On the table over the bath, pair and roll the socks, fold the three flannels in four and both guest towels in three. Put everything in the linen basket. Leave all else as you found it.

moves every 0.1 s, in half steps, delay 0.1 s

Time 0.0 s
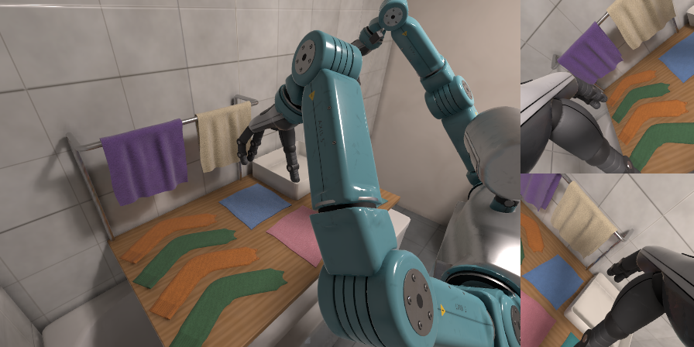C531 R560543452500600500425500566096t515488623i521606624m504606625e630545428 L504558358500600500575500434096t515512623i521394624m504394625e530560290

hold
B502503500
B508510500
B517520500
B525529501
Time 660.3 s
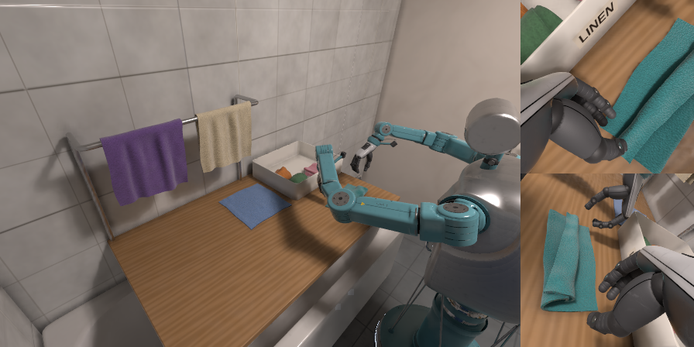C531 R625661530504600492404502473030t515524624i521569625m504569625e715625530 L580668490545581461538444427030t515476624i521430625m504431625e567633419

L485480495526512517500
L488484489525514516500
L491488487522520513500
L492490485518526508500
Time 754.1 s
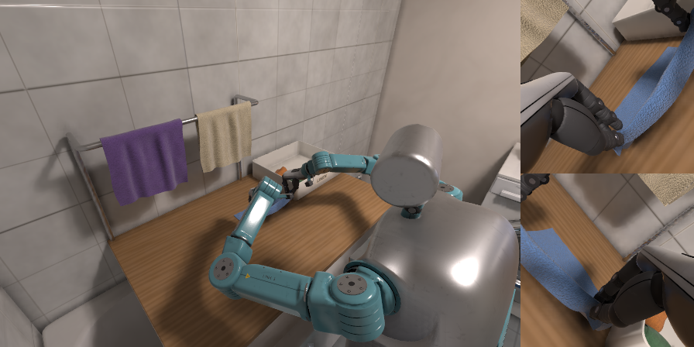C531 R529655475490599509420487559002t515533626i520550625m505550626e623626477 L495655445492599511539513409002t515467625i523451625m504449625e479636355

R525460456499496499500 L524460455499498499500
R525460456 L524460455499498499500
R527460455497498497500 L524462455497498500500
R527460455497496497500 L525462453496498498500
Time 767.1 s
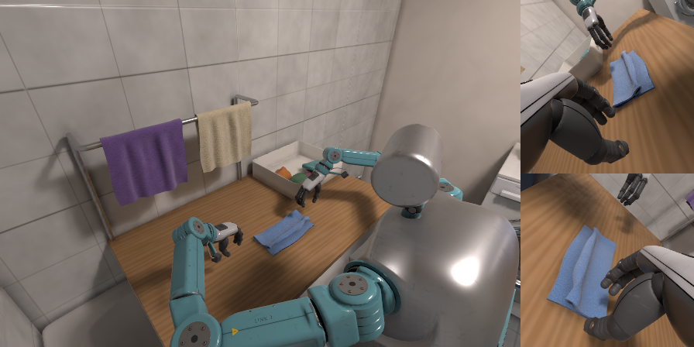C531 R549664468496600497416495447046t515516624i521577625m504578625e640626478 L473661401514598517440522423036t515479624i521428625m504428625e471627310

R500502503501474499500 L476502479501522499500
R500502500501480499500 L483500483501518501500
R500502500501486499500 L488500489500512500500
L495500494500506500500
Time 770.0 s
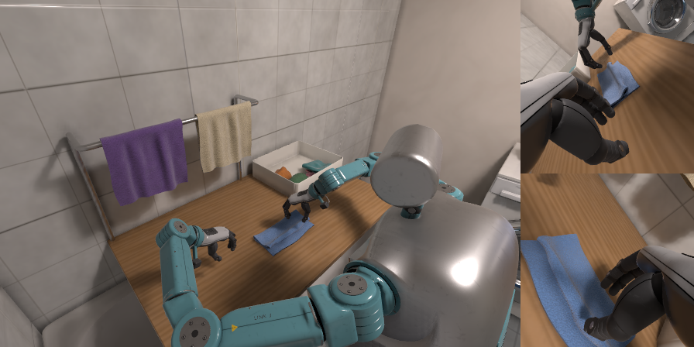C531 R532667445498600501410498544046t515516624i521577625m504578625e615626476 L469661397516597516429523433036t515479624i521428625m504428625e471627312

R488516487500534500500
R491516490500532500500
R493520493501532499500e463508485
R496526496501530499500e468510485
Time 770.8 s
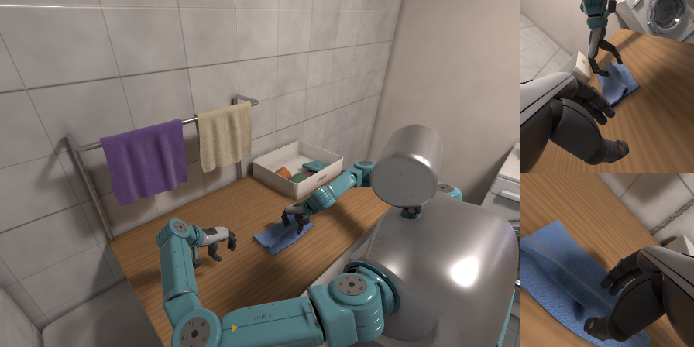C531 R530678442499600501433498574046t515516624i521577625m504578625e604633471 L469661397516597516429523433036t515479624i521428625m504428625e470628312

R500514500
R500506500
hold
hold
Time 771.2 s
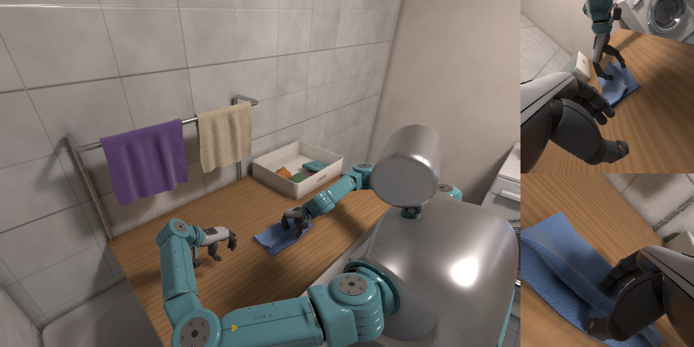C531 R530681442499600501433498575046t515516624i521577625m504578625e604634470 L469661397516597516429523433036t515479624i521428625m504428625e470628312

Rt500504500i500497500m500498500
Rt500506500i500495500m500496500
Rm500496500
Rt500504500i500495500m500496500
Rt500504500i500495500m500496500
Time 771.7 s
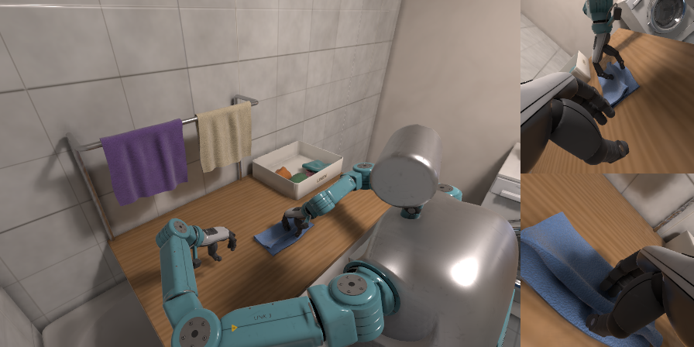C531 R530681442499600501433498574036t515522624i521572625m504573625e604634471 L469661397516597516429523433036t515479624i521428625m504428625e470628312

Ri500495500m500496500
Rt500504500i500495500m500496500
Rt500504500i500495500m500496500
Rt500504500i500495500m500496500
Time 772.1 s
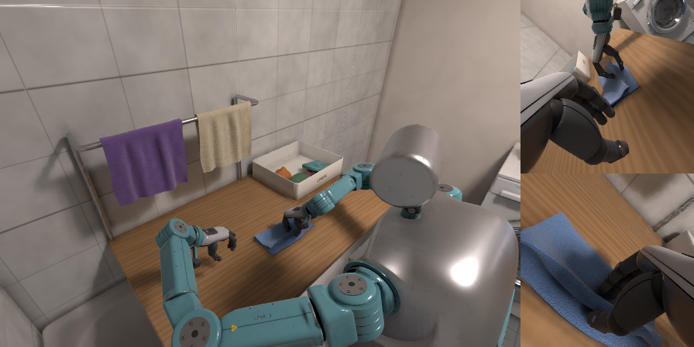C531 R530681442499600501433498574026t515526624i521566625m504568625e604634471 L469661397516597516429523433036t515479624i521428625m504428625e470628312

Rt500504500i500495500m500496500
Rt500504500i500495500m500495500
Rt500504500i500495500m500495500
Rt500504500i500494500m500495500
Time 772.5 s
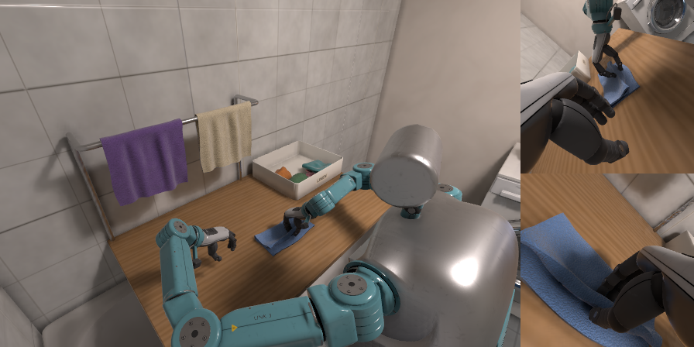C531 R530681442499600501433498574015t515531624i521560626m504563625e604634471 L469661397516597516429523433036t515479624i521428625m504428625e470628312

Rt500504500i500494500m500495500
Rt500505500i500494500m500495500
Rt500506500i500493499m500495500
Rt500507500i500492499m500494500
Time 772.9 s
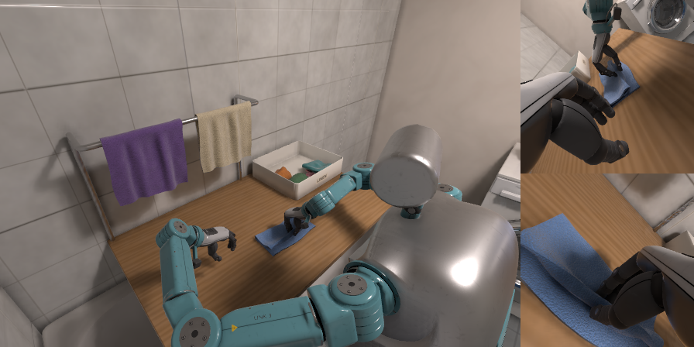C531 R530681442498600501433498574009t515533625i521555626m504558626e604634471 L469661397516597516429523433036t515479624i521428625m504428625e470628312

Rt500502499m500494499
Ri500497499m500493499
Rm500493499
Rm500494499
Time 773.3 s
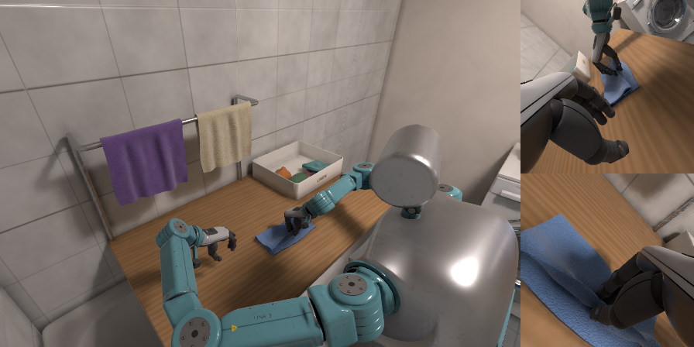C531 R530681442498600501433498574006t514532625i522553626m504552626e604634471 L469661397516597516429523433036t515479624i521428625m504428625e470628312

Rt501507499i499495499m501498499
Rt501511498i499493498m501498498
Ri499493498
Rt501511497i499493497m500496498
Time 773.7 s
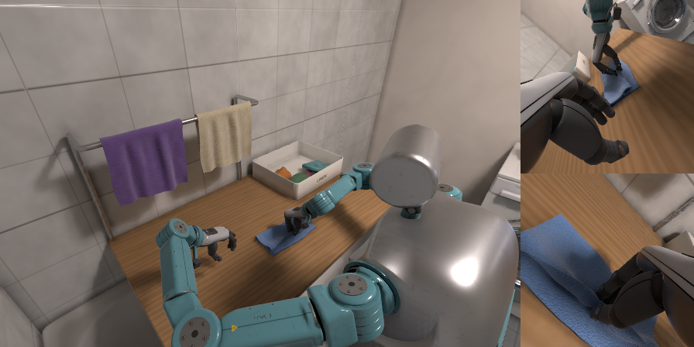C531 R530681442498600501433498574004t514533625i521552626m504552626e604634471 L469661397516597516429523433036t515479624i521428625m504428625e470628312

Rt501511497i499492497
R499502501
hold
hold
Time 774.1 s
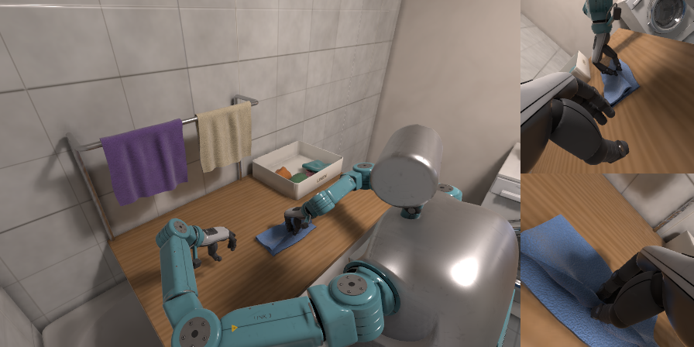C531 R530681443499600501433498575003t514534625i521552626m504551626e604634470 L469661397516597516429523433036t515479624i521428625m504428625e470628312

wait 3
R499502501
hold
hold
R500500503
hold
R499502501
hold
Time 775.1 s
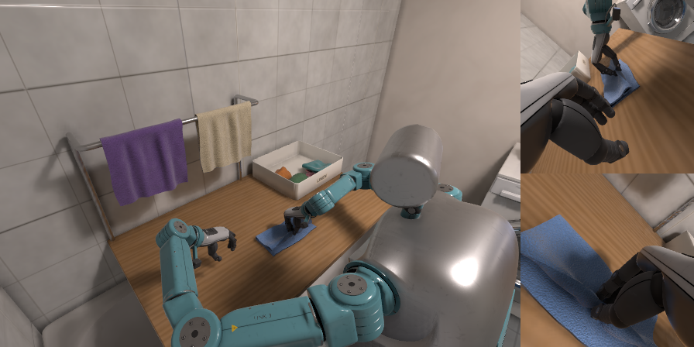C531 R529681443499600501433498575003t514534625i521551626m504551626e604634471 L469661397516597516429523433036t515479624i521428625m504428625e470628312

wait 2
R499496501499500499500
R497488503497500497500
R496482504496500496500
R495476507493500495500
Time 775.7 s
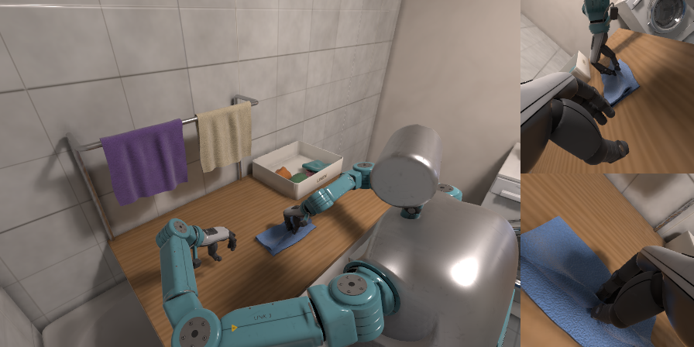C531 R529679443501600500433501575003t514534625i521552626m504551626e603632471 L469661397516597516429523433036t515479624i521428625m504428625e470628312

R494472508492500494500
R492472509493500493500
R490472509492500491500
R488474511491500492500
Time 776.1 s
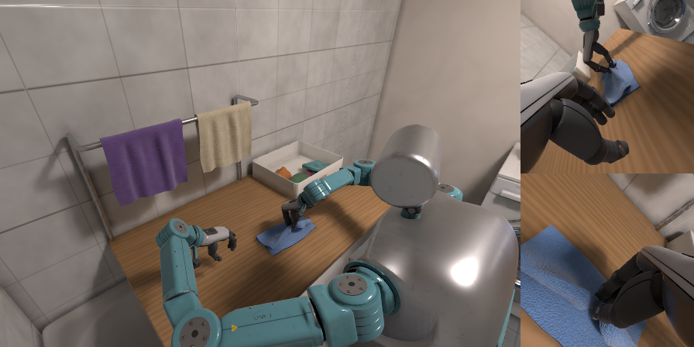C531 R527673445506600494434509574003t514534625i521551626m504551626e602629471 L469661397516597516429523433036t515479624i521428625m504428625e470628312

R489478512491500492500
R491482511492500494500
R494486508495500494500
R494490505497500497500
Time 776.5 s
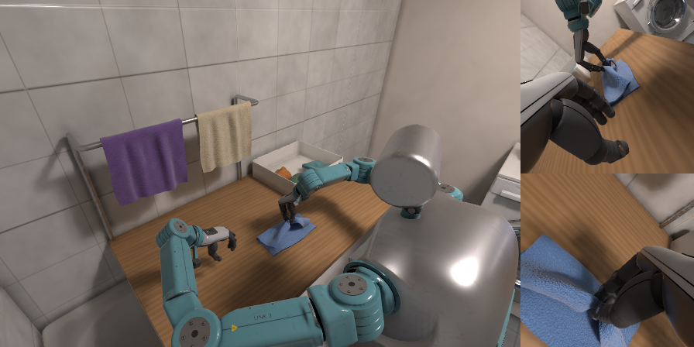C531 R526669447511599488434516574003t514533625i521551626m504551626e601627471 L469661397516597516429523433036t515479624i521428625m504428625e470628312

R497494503
Re500492500
hold
hold
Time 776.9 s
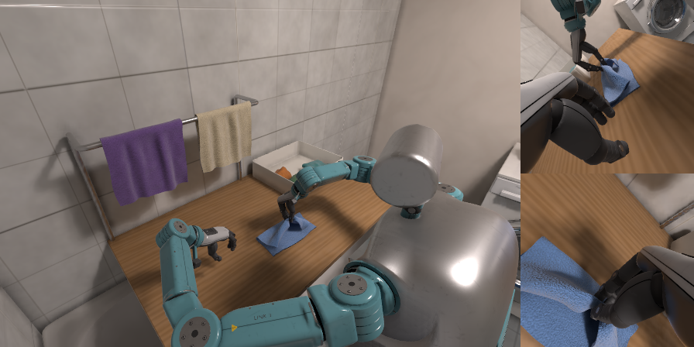C531 R525668447511599487434517573003t514533625i521551626m504551626e600625470 L469661397516597516429523433036t515479624i521428625m504428625e471627312

hold
hold
R496494504499500499500
R492486509497500497500
R486478515496500496500
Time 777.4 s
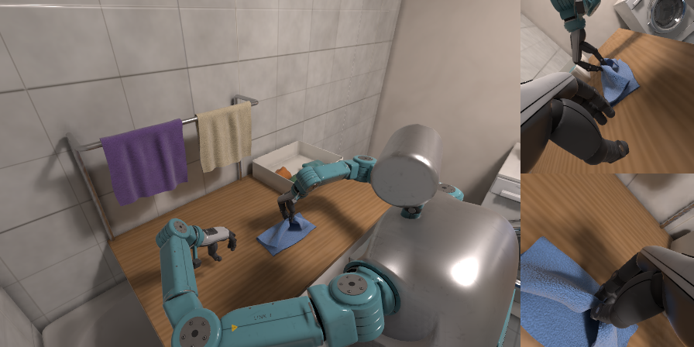C531 R525667448512598487434518573003t514533625i521551626m504551626e600624470 L469661397516597516429523433036t515479624i521428625m504428625e471627312

R482474519495500497500
R480476523495500497500
R476480527496500496500
R473490530496500496500
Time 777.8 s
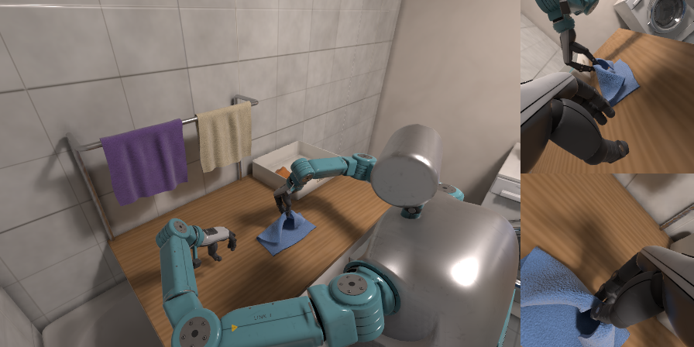C531 R521662452515597483435523573003t514533625i521551626m504551626e597621469 L469661397516597516429523433036t515479624i521428625m504428625e471627312

R471498531496500496500
R473504532497500497500
R471506531496500498500
R471510531496500498500
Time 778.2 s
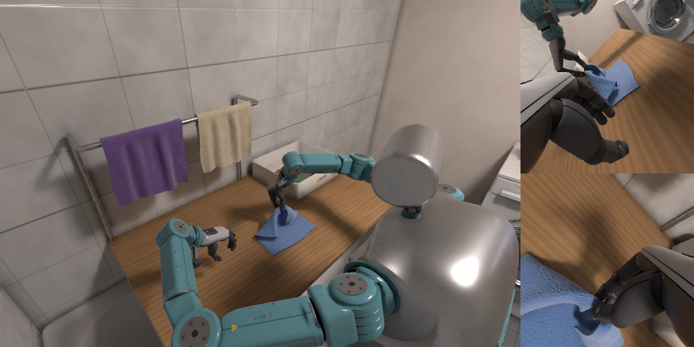C531 R515662459518596480436527572003t514533625i521551626m504551626e593621467 L469661397516597516429523433036t515479624i521428625m504428625e471627312

R473512530497500497500
R474514531497500497500
R473516530497500497500
R474520528497500497500
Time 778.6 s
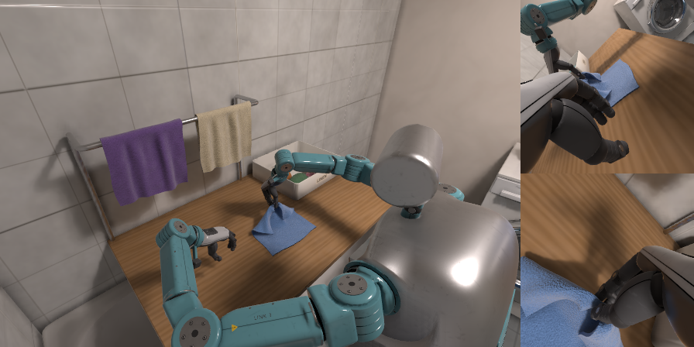C531 R510664465520595477437531571003t514533625i521551626m504551626e587621462 L469661397516597516429523433036t515479624i521428625m504428625e471627312

R475522525497500497500
R477526526497500497500
R480528523496500498500
R482528519497500497500
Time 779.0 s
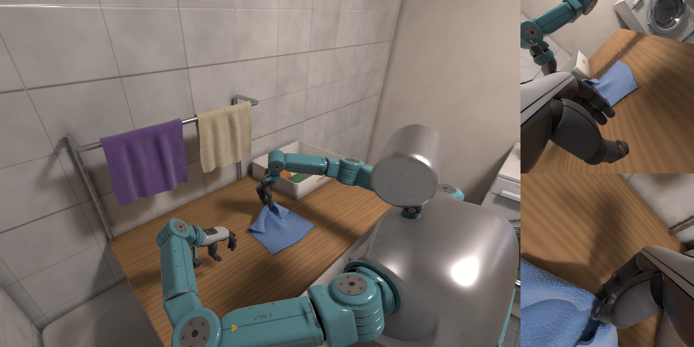C531 R505670471523594474438535570003t514533625i521551626m504551626e581622457 L469661397516597516429523433036t515479624i521428625m504428625e471627312

R485526516497500497500e469494469
R489520512e476490476
R492512509
R496506504500500500500
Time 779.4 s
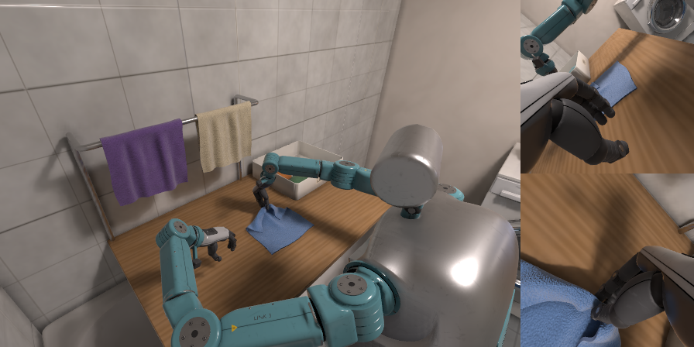C531 R502674474525593472438537569003t514533625i521551626m504551626e575621451 L469661397516597516429523433036t515479624i521428625m504428625e471627312

hold
R500500500
hold
hold
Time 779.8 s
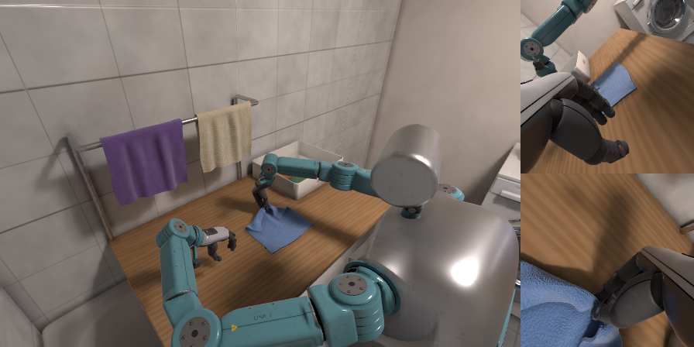C531 R502675474525593472438537569003t514533625i521551626m504551626e575621450 L469661397516597516429523433036t515479624i521428625m504428625e471627312

R499498501501500501500i500494498
R499494501504500504500t501504498i500501500m500504500
R500492500507500505500t501492499i500516501m500515500
R500494500507500505500t501484500i500522501m500519500
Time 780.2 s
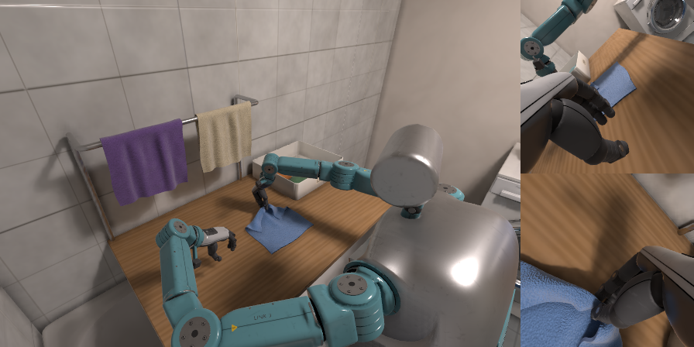C531 R501674474523594474437535570005t514533625i521553626m504554626e577621453 L469661397516597516429523433036t515479624i521428625m504428625e471627312

R500494500505500506500t501483500i500523499m500520500
R500494500504500504500t500490500i500513499m500513500
R500496500503500503500
hold
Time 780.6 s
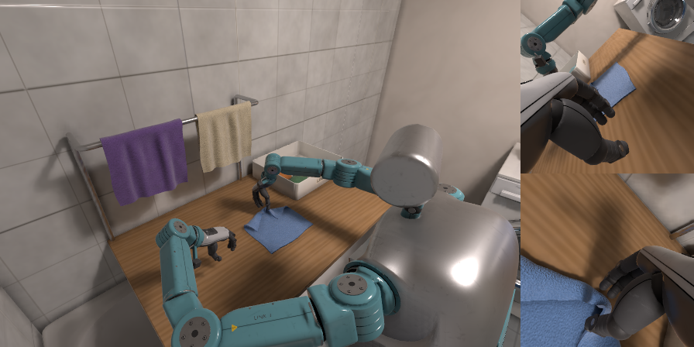C531 R501673474520595478436530571044t515517625i521577626m504576626e580621456 L469661397516597516429523433036t515479624i521428625m504428625e471627312

hold
hold
R499484501504498504500 L505500506499494501500t500502500i500497500m500497500
R497466503509494510500 L515500514497488503500t500505500i500495500m500495500
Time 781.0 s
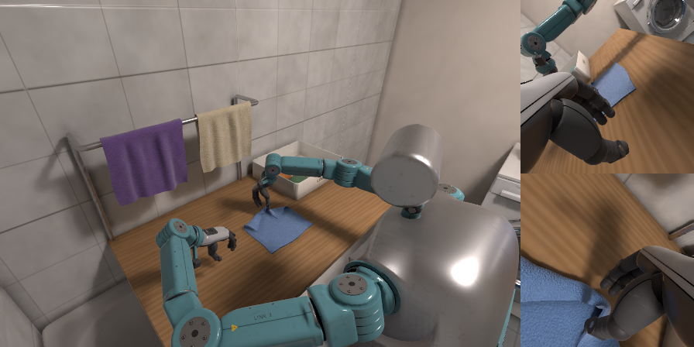C531 R501673475519596478436529571046t515516625i521577626m504577626e581621457 L469661397516597516430523432036t515479624i521428625m504428625e471627312

R498450504516492515500 L524500521496484504500
R503448503519490518500 L532500527496480504500
R510460502516484518500e549484540 L542500535496476504500t500501500e499488499
R523476501513480515500 L549500540494472503500
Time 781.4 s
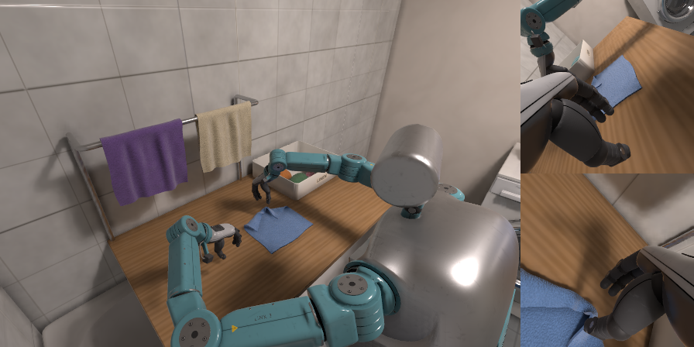C531 R501663476509599491429512569046t515516625i521577626m504577626e589617464 L475661402511598514439518423046t515484624i521423625m504423625e471626311

R545488497508476512500 L557502540493470504500
R567496488505474509500 L563506540493470504500
R579498483504476507500 L562508539494470503500
R580498482503478506500 L558508534496472501500
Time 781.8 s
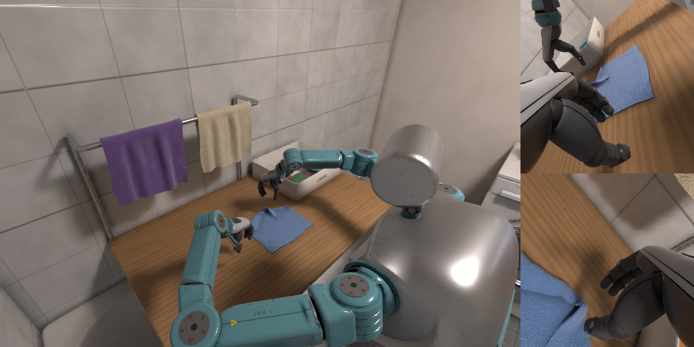C531 R511660474501600499417501556046t515516625i521577626m504577626e606619474 L487662411506599510457512411046t515484624i521423625m504423625e470625315

R580498479503476503500 L552510531494474503500
R579500475503476503500e587502522 L551512530494474503500
R574508469500476503500e577502514 L548518530494474503500
R570516464500476500500e573506510 L545520529496474501500
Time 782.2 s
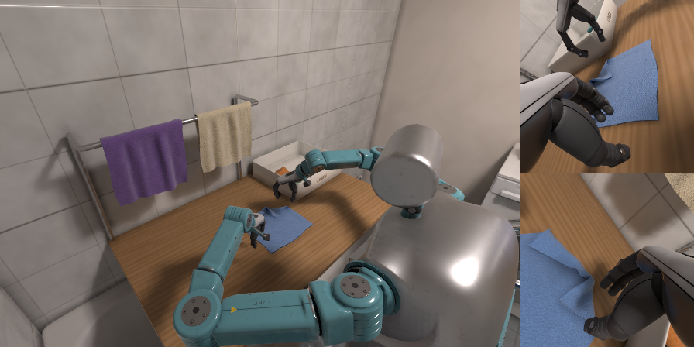C531 R528660469497600502409496541046t515516625i521577626m504577626e625620478 L498665417502600507475507403046t515484624i521423625m504423625e469625323

R564530464499476499500 L540522526497476500500
R557542465497480497500 L534526520497478500500e503508540
R547546469497482497500 L527526516496482501500
R538544474499484499500 L519524512497484500500
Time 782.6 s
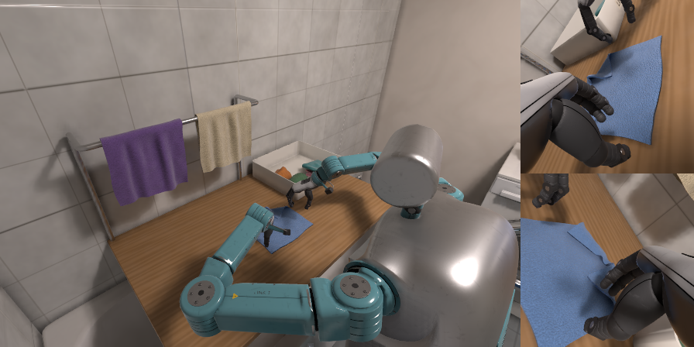C531 R541667462497600501403497526046t515516625i521577626m504577626e637624479 L506670422500600504492504400046t515484624i521423625m504423625e470626332

R528534480500488500500 L514518509497488500500
R518522484 L510514505499492501500
R509512492499498499500
R503504497499498499500
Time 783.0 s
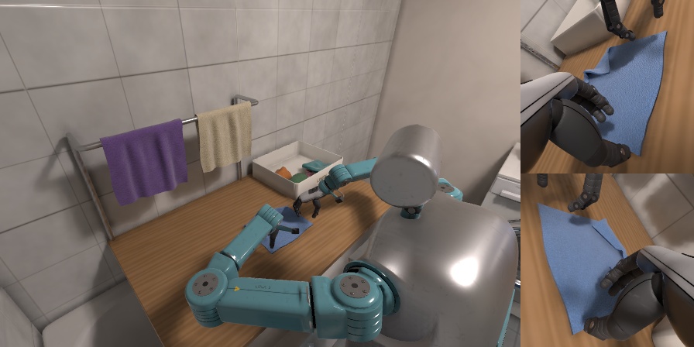C531 R547673458497600501402497519046t515516625i521577626m504577626e641626478 L509673424500600503500503400046t515484624i521423625m504423625e471628336

hold
hold
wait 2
R496506501 L498504504t500497500i500501500m500501500
R493512504 L497510511t500493500i500503500m500502500
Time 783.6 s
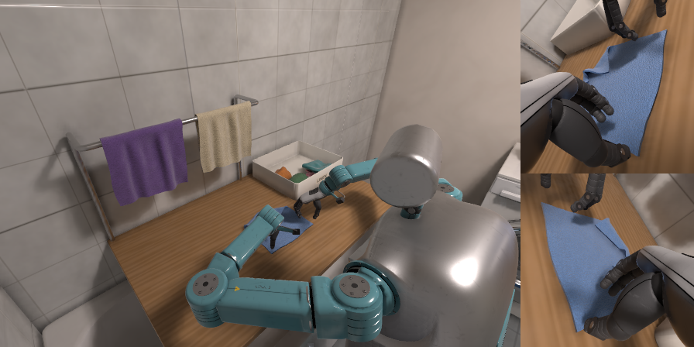C531 R547674458497600500402497518046t515516625i521577626m504577626e641626478 L509674424499600503499503400046t515484624i521423625m504423625e471629336

R490520507 L496520517t500498500i500501500m500501500
R488524508 L496526517i500501500m500501500
R493530504 L498530513t500502500
R497530503 L498530507
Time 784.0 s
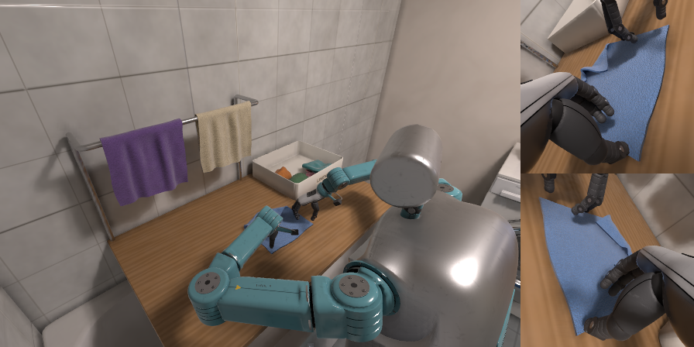C531 R545678459498600500402498518046t515516625i521577626m504577626e639629478 L508678427500600503499503400041t515481624i521425625m504424625e472631338

R499524501 L499524501
R500516500 L500516500
hold
R500504500
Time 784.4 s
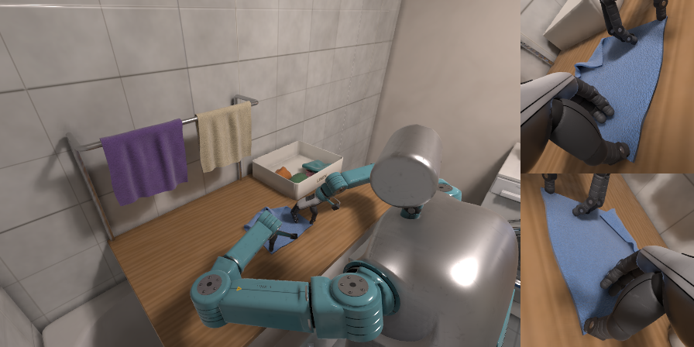C531 R544682459497600500402497518046t515516625i521577626m504577626e639630478 L508682428500600503499503400042t515482624i521425625m504425625e472633338

Rm500501500
hold
Rt501505500i500496500m500497500 Lt501497500i500502500m500503500
R499504501t500506500i500494500m500495500 L499502501t500495500i500504500m500505500
R496504501i500494500m500494500 L500502503i500504500m500505500
R494504500t500505500i500493500m500494500 L500502506t500495500i500504500m500505500
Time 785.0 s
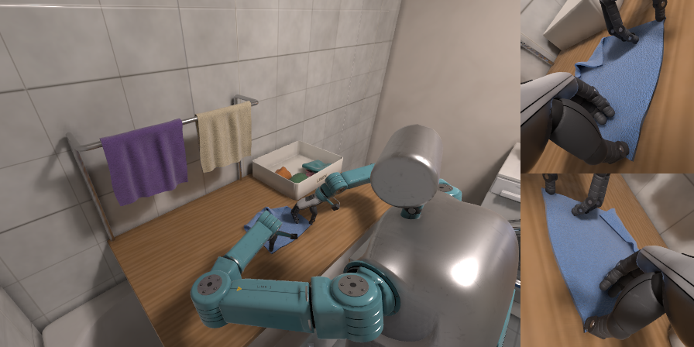C531 R544682459497600500402497518038t515519625i521572626m504572626e638631478 L508682428500600503499503400035t515478625i521428625m504429625e472633338

R496504501t500505500i500493500m500494500 L500502506t500495500i500504500m500505500
R494504503t501505500i500493500m500494500 L500502506t500495500i500504500m500505500
R494504503t501506500i500492500m500494500 L500502506t500495500i500504500m500505500
R496504501t500506499i500492499m500494499 L500502506t500495500i500504500m500506500
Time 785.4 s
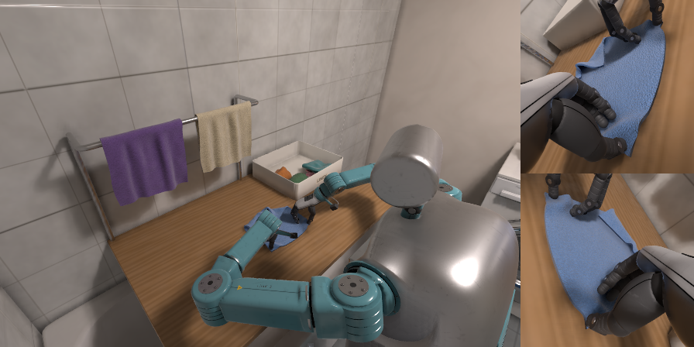C531 R542682459497600500402497518026t515523625i521564626m504565626e637631478 L508682429500600503499503400025t515474625i521433625m504434626e473633339

R496504501t500506500i500492499m500494500 L500502506t500495500i500504500m500506500
R494504503t500506500i500492499m500495500 L500502506t500495500i500505500m500506500
R494502503t500505500m500495500 L498502504t500494499i500505500m500506499
R496504501t500506500i500494500m500494500 L498502504t500494499i500505500m500507499
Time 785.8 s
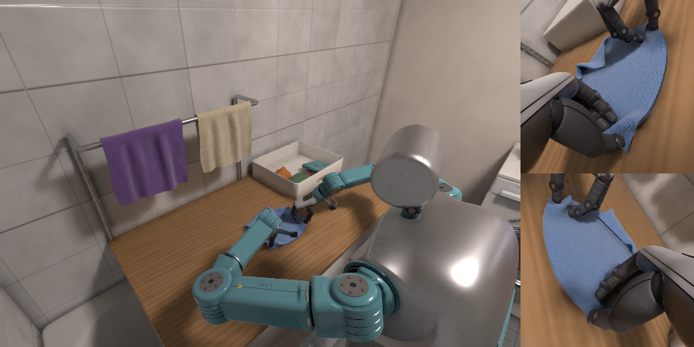C531 R541682459497600500402497518013t515529625i522556626m504559626e636631478 L508682430500600503499503400013t515468625i521439625m504440626e473633340

R496504501t500506500i500494500m500494500 L498502504i500505500m500506500
R496504501t500507500i500494500m500494500 L500502506t500497500i500505500m500506500
R494504503t500507499i499494498m500494499 L500502506t500497500i500505500m500506499
R494504503t501508499m500494499 L498502504t500496500i500506500m500507499
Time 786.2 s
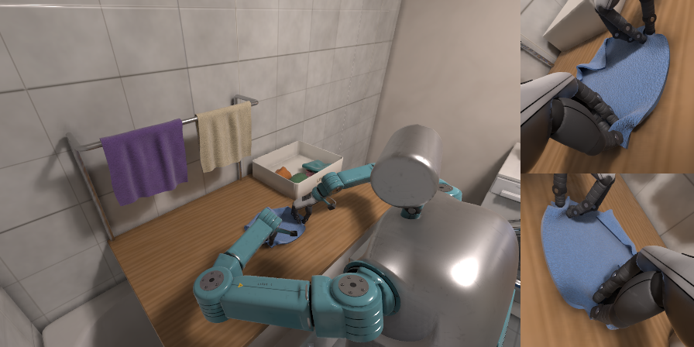C531 R540682459497600500402497518003t515534625i522551626m504552626e635631478 L508682431499600503499503400005t515465625i521444626m504446626e473633341

Rt501506498i499497499m501498499e496494501 L498502504t501494500i500506500m501507499
R497504503t501511497i499494498m501497498 Lt501498500i500507499m501502499
Rt502514496i499491497m501496498 L499504501499500499500t501494498i500505498m500504498
Lt501489497i499508498m500506498
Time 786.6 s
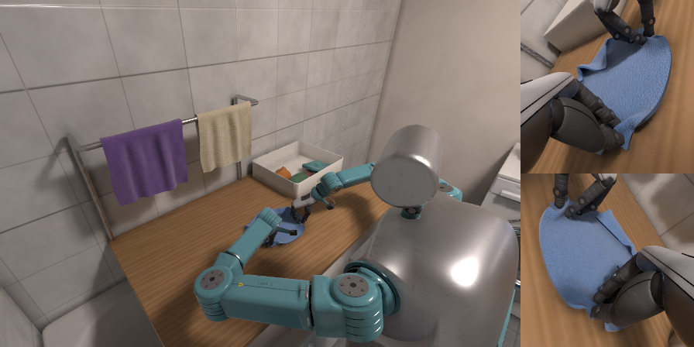C531 R540682460497600500402497518002t514534625i521551626m504551626e634630478 L508682432500600503499503400004t515467626i521448626m504448626e473633342

Lt501485496i499509497m500507497
Lt501484496m501507497
hold
R501502501 L500502500
R501490501 L500490500
R500476503 L500476500
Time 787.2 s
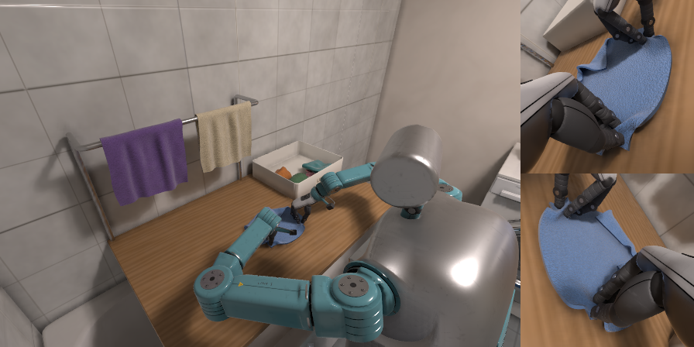C531 R540682460498600500402497518002t515534625i521550625m505551626e634630478 L508682432500600502499502400003t515467626i521448626m504448627e473633342

R497458503 L496458501e495474497
R497446503501500501500 L496446504503500500500e496466501
R494440505 L494438505
R491438508 L491438508
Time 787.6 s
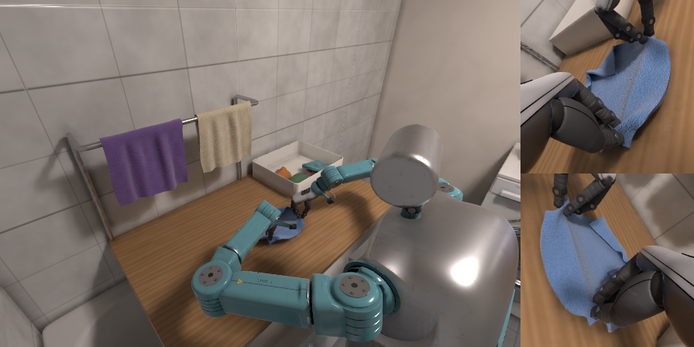C531 R539672460497600501402497518002t515534625i521550625m505551626e634625479 L507672432500600503499503400003t515467626i521448626m504448627e472627342

R488438511501500501500 L487438512501500501500
R485440516 L485440516
R482442522501500501500 L482442519501500501500
R479444524501500501500 L477444523501500501500
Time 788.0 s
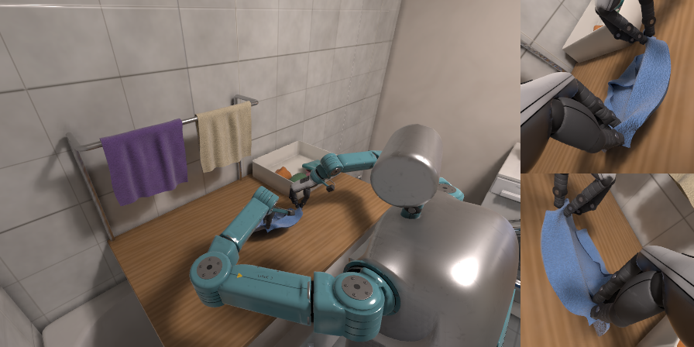C531 R536659463496600502402496518002t515534625i521550625m505551626e632619479 L504659435499600504499504400003t515467626i521448626m504448627e472621344

R477446526501500501500 L475446525
R476448527501500501500 L476448527501500501500
R476446527e479470497 L476448527503500503500
R476446527501500501500 L475446525
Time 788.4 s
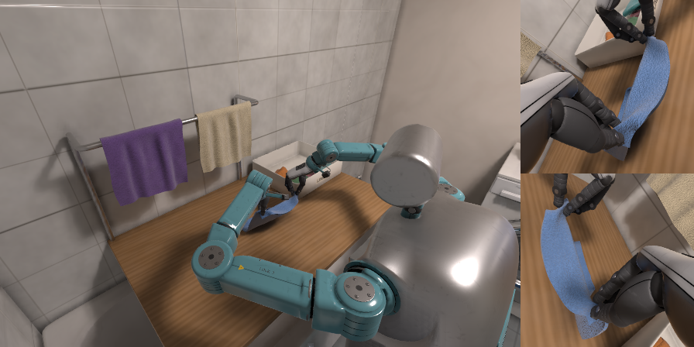C531 R531648469495600502402495518002t515534625i521550626m505551626e627614479 L499648441498600505499505400003t515467626i521448626m504448627e473615348

R476446527 L475446525500500500500
R476448527499500499500 L475446525
R474448528 L473448527499500499500e513466526
R474450528499500499500 L473450527
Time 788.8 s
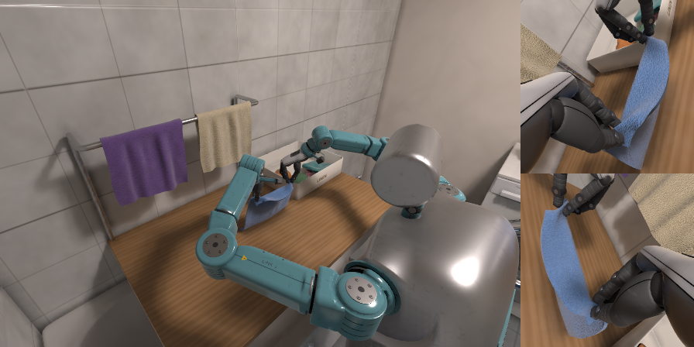C531 R526636475495600502402495518002t515534625i521550626m505551626e621608477 L494636446498600505499505400003t515467626i521448626m504448627e476609354

R477454526 L476454527499498499500
R480460523 L480460523
R483470517500500500500 L485470516500500500500
R488480513 L488480511
